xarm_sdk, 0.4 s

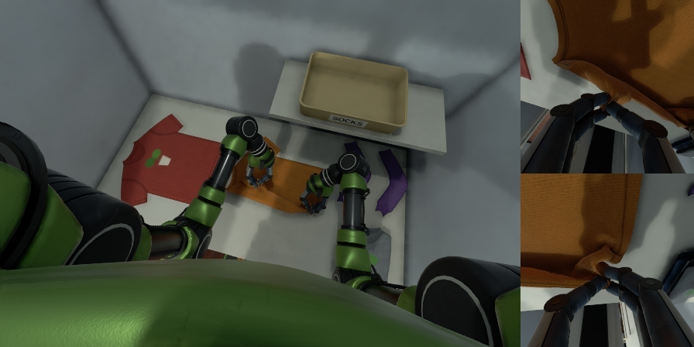R 341 -133 62, -44 3 -90, -10 -100 1, 0, tips 0 -9 144, 12 5 146, -12 4 146. L 388 77 104, -40 3 -92, 17 -98 -11, 0, tips 0 7 145, 12 -7 147, -12 -6 146. Base. Camera 90 11 891, 39 7 -92, 19 -98 0
right.set_servo_cartesian([341.3, -132.6, 61.8, 179.4, 25.9, -5.7])
right.set_gripper_position(0)
right.move_thumb(0.0, -8.5, 144.4)
right.move_index(11.5, 4.5, 145.8)
right.move_middle(-11.5, 4.0, 146.4)
left.set_servo_cartesian([388.1, 77.2, 104.4, -173.0, 22.7, 12.7])
left.set_gripper_position(0)
left.move_thumb(0.0, 6.7, 145.0)
left.move_index(11.5, -6.8, 146.8)
left.move_middle(-11.5, -5.8, 146.0)
base.move(0.0, 0.0, 0.0)

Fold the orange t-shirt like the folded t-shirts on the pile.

right.set_servo_cartesian([341.4, -132.6, 61.8, 179.5, 25.9, -5.7])
right.set_gripper_position(1)
right.move_thumb(0.0, 18.3, 128.4)
right.move_index(11.5, -16.5, 133.7)
right.move_middle(-11.5, -19.2, 133.6)
left.set_servo_cartesian([386.8, 77.7, 104.9, -173.0, 22.7, 12.7])
left.set_gripper_position(3)
left.move_thumb(0.0, -21.8, 126.9)
left.move_index(11.5, 17.0, 134.1)
left.move_middle(-11.5, 15.8, 134.0)
